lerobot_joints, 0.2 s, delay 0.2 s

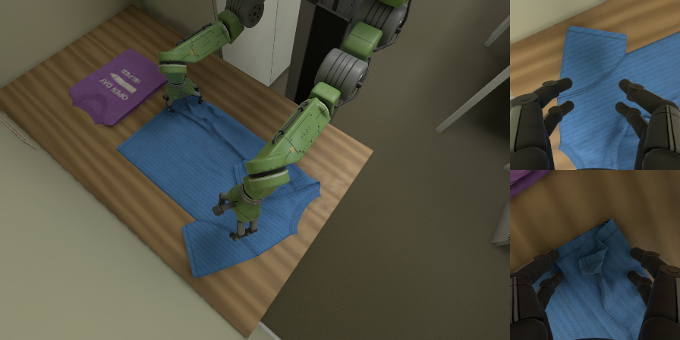R joints 4 -14 46 58 128 116 -18, 445 -278 754, -9 -22 -97, -91 41 -1, 94, tips 18 -55 146, 18 55 147, -18 56 147, -18 -55 147. L joints 6 11 53 32 37 -90 88, 673 217 870, 35 -14 -93, -37 -93 0, 62, tips 18 39 147, 18 -38 147, -18 -39 147, -18 39 146. Torso joints 733. Base. Camera 764 369 1576, -32 -27 -91, -67 75 1
{"right_j1.pos": 3.6, "right_j2.pos": -13.6, "right_j3.pos": 45.9, "right_j4.pos": 58.1, "right_j5.pos": 128.1, "right_j6.pos": 116.0, "right_j7.pos": -18.3, "right_grip.pos": 75, "right_thumb_x.pos": 18.4, "right_thumb_y.pos": -55.0, "right_thumb_z.pos": 146.5, "right_index_x.pos": 18.4, "right_index_y.pos": 55.3, "right_index_z.pos": 146.8, "right_middle_x.pos": -18.4, "right_middle_y.pos": 55.8, "right_middle_z.pos": 146.7, "right_ring_x.pos": -18.4, "right_ring_y.pos": -55.0, "right_ring_z.pos": 146.6, "left_j1.pos": 6.1, "left_j2.pos": 11.2, "left_j3.pos": 52.5, "left_j4.pos": 31.6, "left_j5.pos": 37.0, "left_j6.pos": -90.3, "left_j7.pos": 88.3, "left_grip.pos": 49, "left_thumb_x.pos": 18.5, "left_thumb_y.pos": 39.4, "left_thumb_z.pos": 146.9, "left_index_x.pos": 18.4, "left_index_y.pos": -38.4, "left_index_z.pos": 146.6, "left_middle_x.pos": -18.4, "left_middle_y.pos": -38.8, "left_middle_z.pos": 146.8, "left_ring_x.pos": -18.4, "left_ring_y.pos": 38.6, "left_ring_z.pos": 146.3, "t1.pos": 733.0, "forward.pos": 0.0, "left.pos": 0.0, "turn_left.pos": 0.0}

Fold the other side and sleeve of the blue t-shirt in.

{"right_j1.pos": 3.6, "right_j2.pos": -15.3, "right_j3.pos": 49.1, "right_j4.pos": 59.3, "right_j5.pos": 125.8, "right_j6.pos": 119.9, "right_j7.pos": -21.0, "right_grip.pos": 75, "right_thumb_x.pos": 18.4, "right_thumb_y.pos": -55.2, "right_thumb_z.pos": 146.5, "right_index_x.pos": 18.4, "right_index_y.pos": 55.7, "right_index_z.pos": 146.8, "right_middle_x.pos": -18.4, "right_middle_y.pos": 54.7, "right_middle_z.pos": 145.7, "right_ring_x.pos": -18.4, "right_ring_y.pos": -56.0, "right_ring_z.pos": 146.5, "left_j1.pos": 6.1, "left_j2.pos": 11.2, "left_j3.pos": 52.6, "left_j4.pos": 31.6, "left_j5.pos": 37.0, "left_j6.pos": -90.3, "left_j7.pos": 88.3, "left_grip.pos": 49, "left_thumb_x.pos": 18.5, "left_thumb_y.pos": 39.3, "left_thumb_z.pos": 146.9, "left_index_x.pos": 18.4, "left_index_y.pos": -38.8, "left_index_z.pos": 146.6, "left_middle_x.pos": -18.4, "left_middle_y.pos": -39.1, "left_middle_z.pos": 146.8, "left_ring_x.pos": -18.4, "left_ring_y.pos": 38.6, "left_ring_z.pos": 146.4, "t1.pos": 732.9, "forward.pos": -0.1, "left.pos": 0.0, "turn_left.pos": 0.0}
